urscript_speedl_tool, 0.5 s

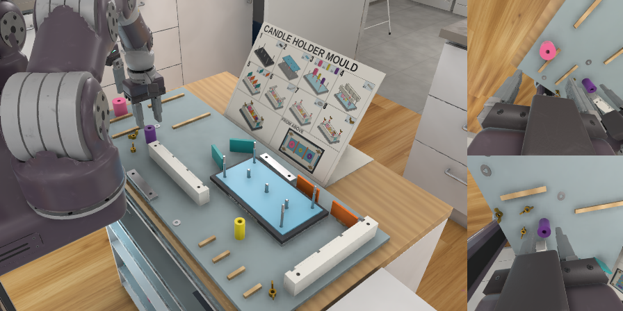R -228 604 953, 0 100 0, 80 0 60, 42. L -360 556 1062, 0 100 -1, 92 0 -40, 90. Base. Camera 687, 0 61 80, 100 0 0

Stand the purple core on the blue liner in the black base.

speedl(in_tool([-0.004, 0.000, 0.001, 0.00, 0.00, 0.00]), a=5) # right
rq_move(141) # right
speedl(in_tool([-0.003, 0.001, -0.002, 0.00, 0.00, 0.00]), a=5) # left
rq_move(10) # left
set_base([0.000, 0.000, 0.000])
